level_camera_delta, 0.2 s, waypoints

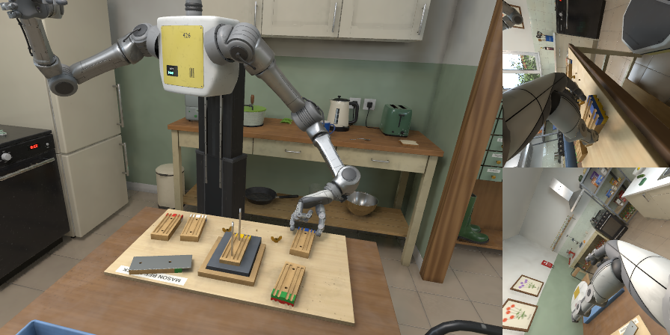R -572 -104 928, 80 3 -60, -60 18 -78, 104, tips 9 -10 133, 25 112 135, 7 113 135, -11 113 131. L 206 551 903, -24 69 -68, 94 0 -33, 47, tips 11 -7 134, 16 -94 135, 7 -47 80, -11 -43 72. Camera 1370, 1 35 94, 100 -4 0

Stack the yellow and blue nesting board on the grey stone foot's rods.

R500500500500500500500 L500510500500500500501t500500500m499500500r500500500
